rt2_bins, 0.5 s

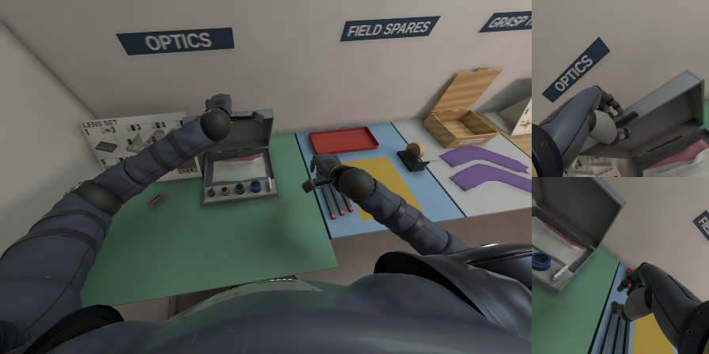R 434 -231 992, 21 0 -98, 98 0 21, 11, tips 15 28 124, 15 66 125, 7 43 74, -10 40 66, -21 39 60. L 642 35 1106, 47 -1 -88, -88 0 -47, 17, tips 15 -25 124, 15 -69 125, 6 -43 74, -10 -40 66, -22 -39 59. Base. Head -9 57. Camera 119 -11 1508, 54 -9 -84, -16 -99 0

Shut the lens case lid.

0 128 128 128 128 128 128 224 128 128 128 128 128 128 128 128 128 128 128 128 128 128 128 123 128 127 128 128 128 205 128 130 128 128 126 127 128 128 128 128 128 128 128 128 128 128 128 128 128 128
